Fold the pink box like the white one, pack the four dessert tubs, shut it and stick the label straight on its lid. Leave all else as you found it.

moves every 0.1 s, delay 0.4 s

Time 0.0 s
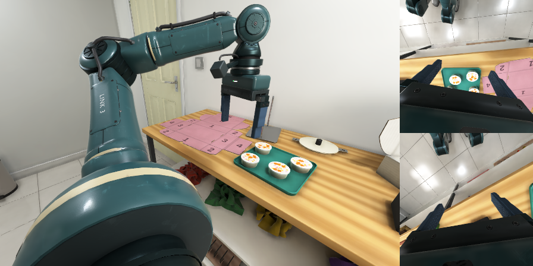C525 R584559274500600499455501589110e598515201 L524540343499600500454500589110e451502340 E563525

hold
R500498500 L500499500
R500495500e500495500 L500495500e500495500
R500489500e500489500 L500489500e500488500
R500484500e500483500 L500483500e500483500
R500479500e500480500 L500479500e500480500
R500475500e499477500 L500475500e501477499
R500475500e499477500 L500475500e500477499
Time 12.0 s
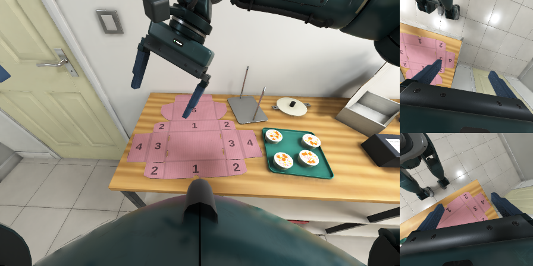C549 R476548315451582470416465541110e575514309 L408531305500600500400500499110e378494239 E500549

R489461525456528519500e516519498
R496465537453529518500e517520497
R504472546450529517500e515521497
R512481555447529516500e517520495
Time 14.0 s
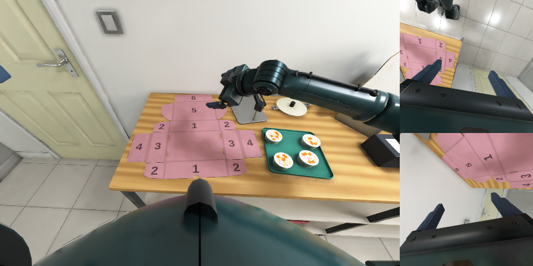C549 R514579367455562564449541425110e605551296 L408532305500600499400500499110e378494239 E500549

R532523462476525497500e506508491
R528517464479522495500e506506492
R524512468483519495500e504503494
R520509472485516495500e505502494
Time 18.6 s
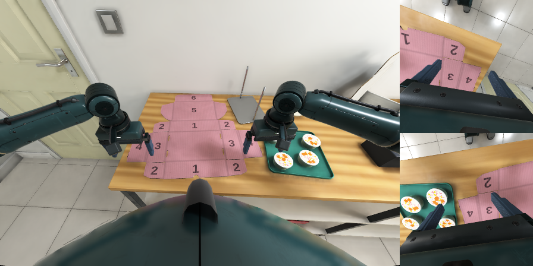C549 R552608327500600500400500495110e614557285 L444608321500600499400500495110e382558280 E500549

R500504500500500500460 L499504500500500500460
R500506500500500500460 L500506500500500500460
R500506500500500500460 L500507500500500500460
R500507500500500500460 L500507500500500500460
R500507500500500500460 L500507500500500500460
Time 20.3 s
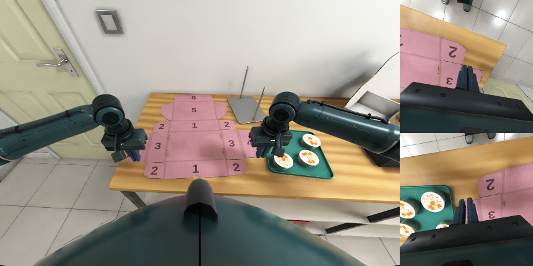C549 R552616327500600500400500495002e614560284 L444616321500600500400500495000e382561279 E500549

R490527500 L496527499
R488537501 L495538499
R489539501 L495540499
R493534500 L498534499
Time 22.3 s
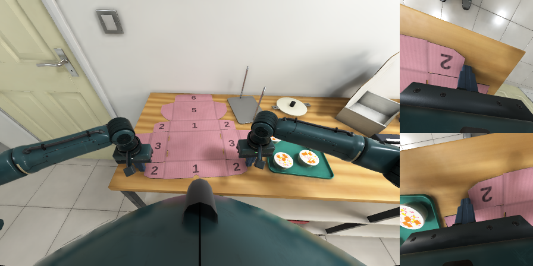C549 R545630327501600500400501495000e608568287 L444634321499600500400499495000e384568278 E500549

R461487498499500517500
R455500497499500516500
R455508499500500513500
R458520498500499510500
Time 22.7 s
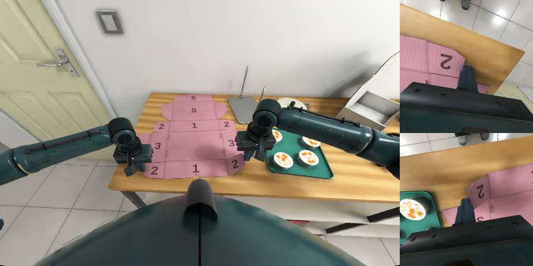C549 R539620327494600500400494495000e608565289 L444634321498600500400498495000e384569278 E500549

R466528499500500507500
R479529499
R490524499500500501500e492508501
R497514500 L503501500
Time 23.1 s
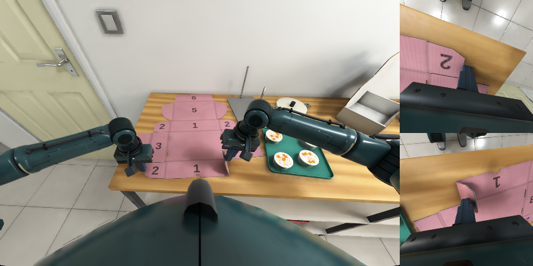C549 R521620326473596499404473495000e603569291 L445634321499600500400499495000e385569278 E500549

R499507500 L504500500
L505495500
L505490500
L508483500
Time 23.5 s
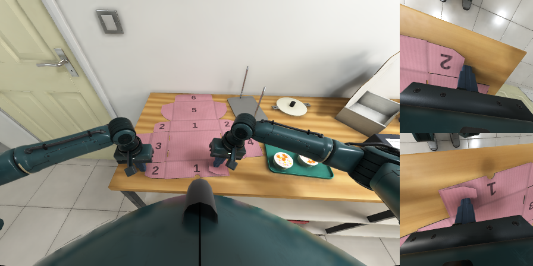C549 R513630326469595499405469495000e597575292 L445634321499600500400499495000e385569279 E500549

L511478501500500498500e501491507
L517475501500500494500
L523475501500501490500
L531479501501501486500
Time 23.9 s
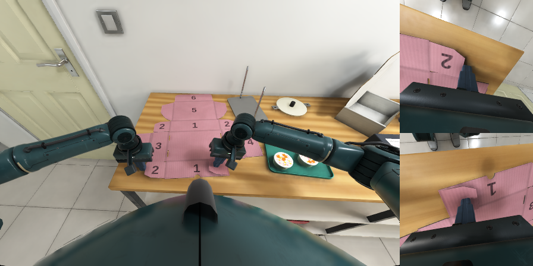C549 R513630326470595499405470495000e597575292 L445632321499600500400499495000e385568279 E500549

L539487502501501484500
L545499502500500484500
L546508503500500486500
L542520503501500490500
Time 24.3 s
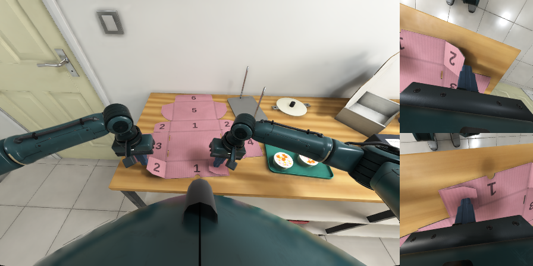C548 R513630326470595499405470495000e597575292 L451621322506600500400506494000e385565281 E500549

L533529503501500494500
L519528502500500497500
R500504500 L507521501
R502493500 L499501501
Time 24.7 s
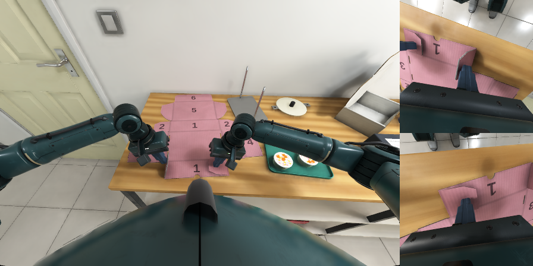C549 R513630326469595499405469495000e597575292 L470622322527596501404527495000e389569283 E500549

R505479500500500499500 L493481500500500501500
R515466501500500495500 L484466500500500506500
R524463502501500489500 L476463498500500511500
R534467503501500486500 L467468498499500513500e490474506
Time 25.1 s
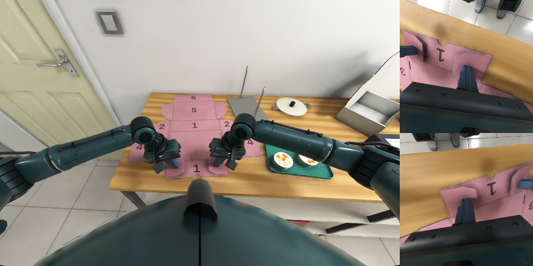C549 R513630326469595499405469495000e597575292 L477631322531595501405531495000e395576284 E500549

R537474502500500487500 L464475498499500513500
R525486501500500492500 L475486499499500509500
R510495500500500496500 L490495499
hold
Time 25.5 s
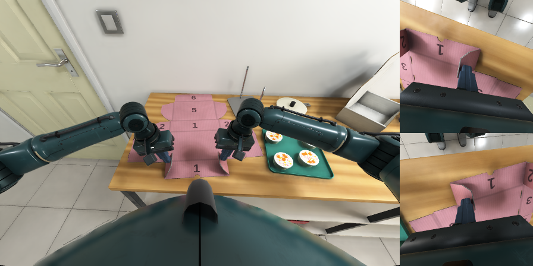C549 R520617326479598500402479495000e599569294 L469618322521598502402521495000e392571286 E500549

hold
hold
hold
hold
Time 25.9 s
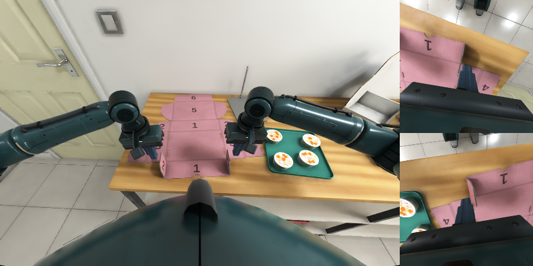C549 R529611326490599500401490495000e603563294 L460613322510599500401511495000e389564286 E500549

R509500512 L490500511
R518500525 L480500523
R522502538501500498500 L475501535502500501500
R521504545503500496500 L476504542503500502500
R516507549505500494500 L479507548504500503500
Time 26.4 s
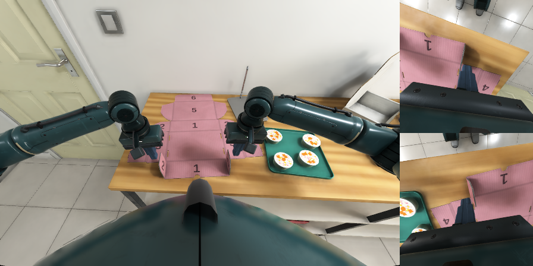C549 R529611326490599500401490495000e602563294 L460613322510599500401510495000e389564286 E500549

R512510551506499493500e480495516 L483510550505499503500
R510512552506499492500e476496517 L486512550506499504500
R510512552507499492500e473496518 L488512550507499504500
R509514551507500492500 L488514550507500504500
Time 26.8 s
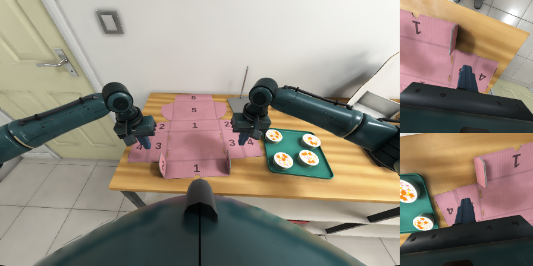C549 R537612341492600501400493495000e602562295 L451614335509600502401509495000e388562286 E500549

R509516550507500492500 L488516548506500504500
R506525540506499494500 L491525539505499503500
R504532529505499496500 L494533527504499502500
R502532515503500497500 L498532514
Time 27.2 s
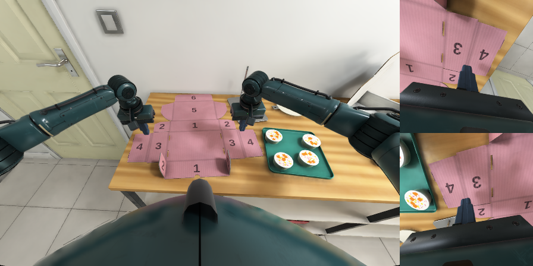C549 R542617362503600509400504494000e592560302 L445618356504599510400505494000e395563292 E500549

R500525505 L500525505
R499514500 L501514500
R499506499
hold
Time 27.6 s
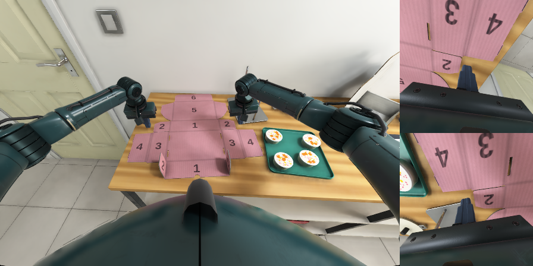C549 R544626379511598517401513494000e579562307 L440628372500599516400501494000e404566298 E500549

hold
R495504500499500508500 L506502501e503497503
R491502500498500515500 L510500502
R490502500499500512500 L511500502
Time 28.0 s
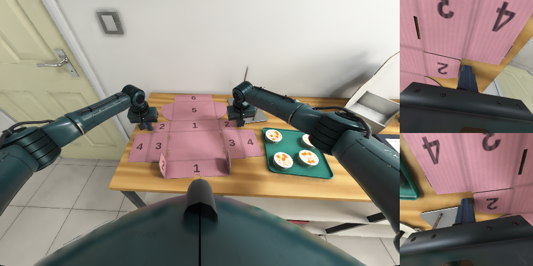C549 R545632381513597519401514494000e576565308 L440634374499598518400500494000e407568299 E500549

R494501500 L506501501500500500500
R494496500
R494490500500499501500 L504501500
R491483500
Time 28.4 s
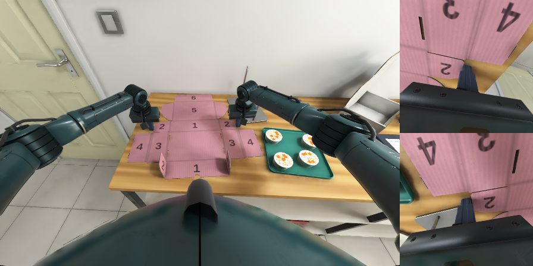C549 R543632381501599517400502494000e577565307 L442634374499599517400500494000e407567299 E500549

R488478500
R482475499500500505500
R476475499500500510500e504491502
R468480498499499514500
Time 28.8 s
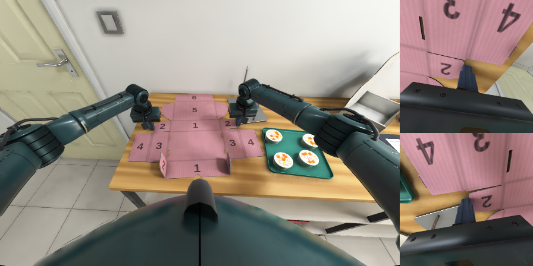C549 R543630381500599517400501494000e579565306 L443634374498599517400499493000e408567300 E500549

R461488498499499516500
R454501497499500516500
R454509497499500513500
R457520497500500510500
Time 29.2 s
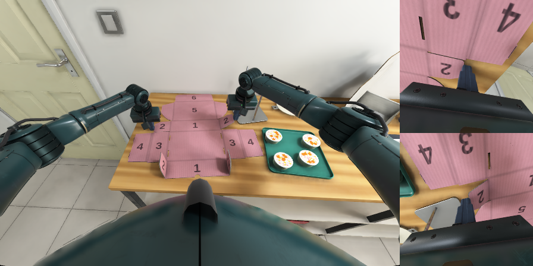C549 R537619381493598517400493494000e580561307 L442634374498598517400499493000e408567300 E500549

R466529498500500506500
R479529499500500503500
R489524499
R496514500 L503500500
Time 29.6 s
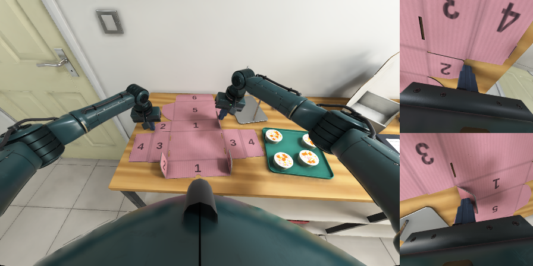C549 R518620380473595515404473494000e576564308 L443634374498599517400500494000e408567300 E500549

L504500500
L505496500
L506490500
L508483500
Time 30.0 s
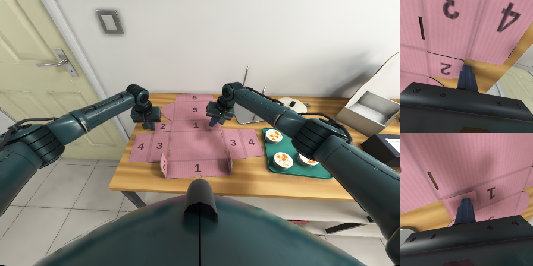C549 R511629379469594516405469494000e568569307 L443634374498598517400500494000e408567300 E500549

L511479501
L517476501500501495500
L523476502501501491500
L531480502501500486500
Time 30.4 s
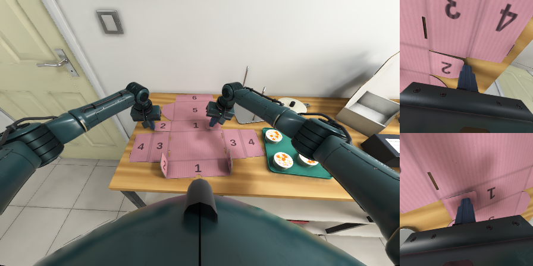C549 R511629380469594516405470494000e567569307 L444631374498598517400499493000e408567300 E500549

L538487502501500483500
L545500503500500484500
L546509504500500487500
L542521503500500491500e521512504
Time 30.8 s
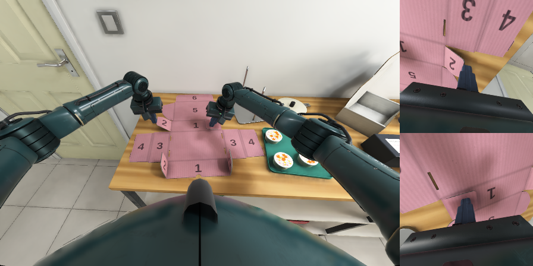C548 R511629380469594516405470494000e567569308 L449621375505598518400506494000e408564301 E500549

L533529503501500494500e519512502
L519529502
R499505500 L507522501
R502494500 L498501501500500499500
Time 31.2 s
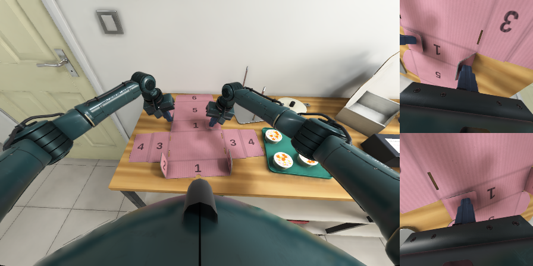C549 R511629380469594516405469494000e567569308 L468621376525595519404527494000e412567302 E500549

R505480500e512489502 L492481500500500500500
R515466502501501495500 L484466500500500506500
R524462502501500489500 L477463498499500511500
R534467502500500486500 L467468498499500514500
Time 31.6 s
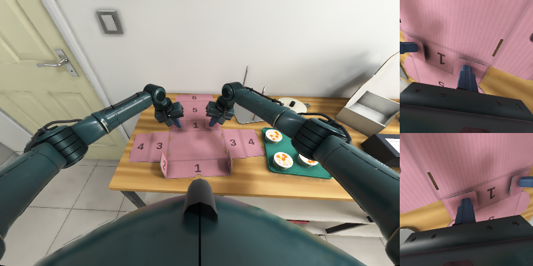C549 R510629379469594516405469494000e567569307 L475631376529594519405531494000e419571303 E500549

R537474502500500486500 L463475498499500514500
R526485501500500491500 L474486499499500509500
L491495499
hold
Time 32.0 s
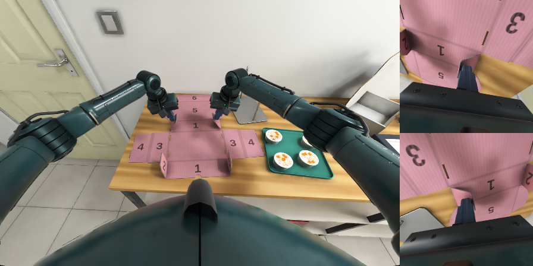C549 R518616380478596516402479494000e572563309 L467618375520596519402521494000e414566303 E500549

hold
hold
hold
hold
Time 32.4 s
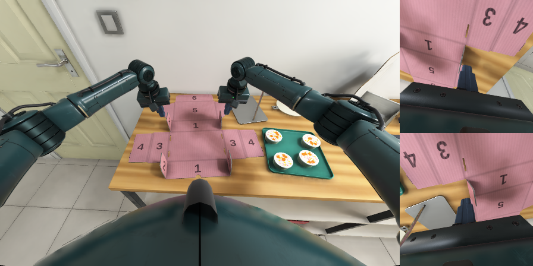C549 R527611380489598516401490494000e576558309 L459613375509598518401510494000e411561303 E500549

R500498501498488497500 L503495486
R500495502495476494540 L508490471
R500493502493471493540 L517491461500500501500
R500494502493470492540 L526497458500500502500e493502496
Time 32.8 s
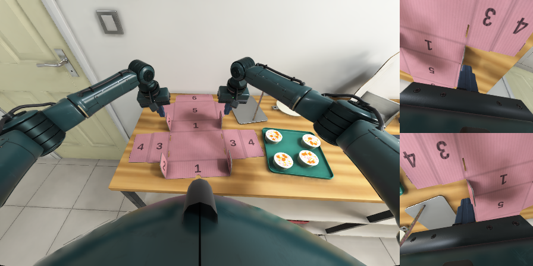C549 R526611380489598516401490494000e576558309 L459613375509598518401510494000e411561303 E500549

R501495503495469493540 L533501457500500502500
R501496504497470494540 L534502458499500502500
R501498504499470495533 L535503458499500502500
R500500504501469496500 L536504458499500502500
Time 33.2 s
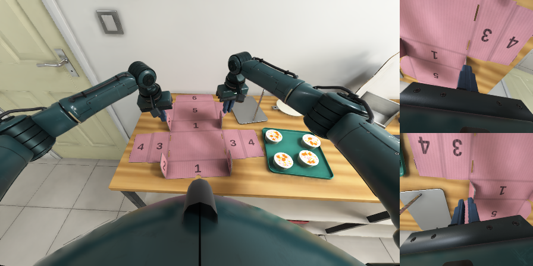C549 R527609381493600507407496463014e570555312 L464610363508598518401510494000e406562301 E500549

R499501505502468497500 L536504458500500502500
R499501505503469497500e501497500 L535503459500500502500
R499501505504469497500e506497500 L535503459499500502500
R499502505503469498500 L535503459499500502500
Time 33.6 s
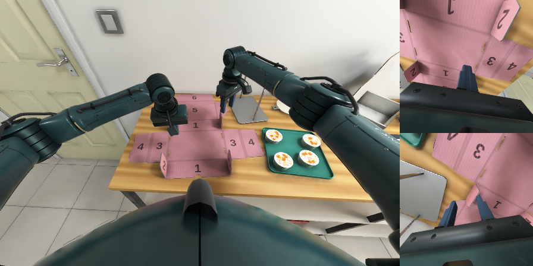C549 R527608382500600502433502426050e560551313 L478611345505598518400507494000e408564301 E500549

R499502505503469498500 L535503459500500502500
R498501505503469498500 L535503460500500502500e536505506
R498501505503469498500 L538508463e539497508
R498504505503470498500 L540514469499501502500e542498506
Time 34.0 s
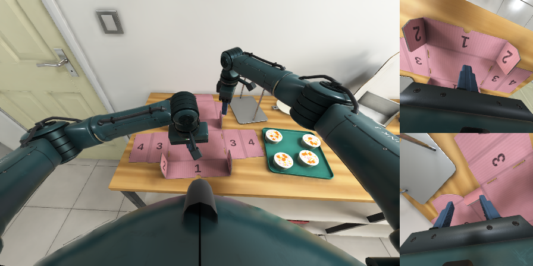C549 R526608384503600508473509404060e560550314 L494612327502598518400503494000e418568303 E500549

R499514503503473498500 L541523483e542505500
R499524501503477498500 L540528496
R499530500501487499500 L535524505
R499528499500495500500 L529516509
